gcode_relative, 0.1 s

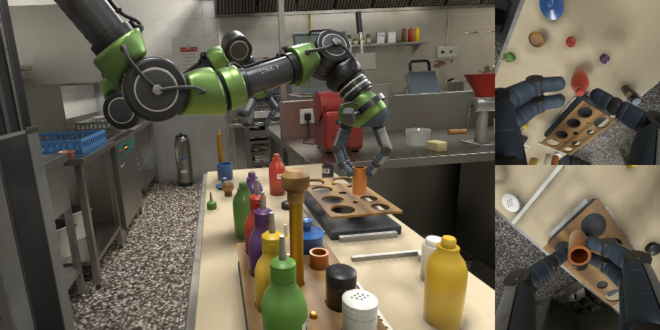R 658 -130 1056, -1 0 -100, -80 60 0, 19, tips 0 -18 145, 12 18 146, -12 18 146. L 507 222 1107, 0 0 -100, 86 51 0, 28, tips 0 23 129, 12 -22 131, -12 -22 131. Base. Camera 367 -790 1238, 9 97 -23, 99 -11 -5

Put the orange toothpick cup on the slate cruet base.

T1 G91 G1 X7.3 Y22.4 Z1.9 A0.0 B0.2 C6.5 S4.8
